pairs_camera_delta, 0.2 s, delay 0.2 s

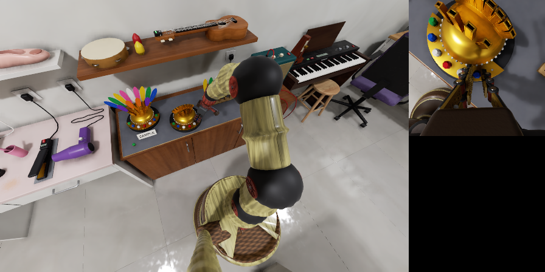R -44 -124 946, -31 35 88, 44 -77 46, 18. Base. Camera 809, 0 -51 -86

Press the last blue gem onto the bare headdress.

position x=+0 y=+5 z=+7 rotation rx=+0.0 ry=+0.0 rz=+0.0 grip=-17 | base forward=+0 left=+0 turn_left=+0.0
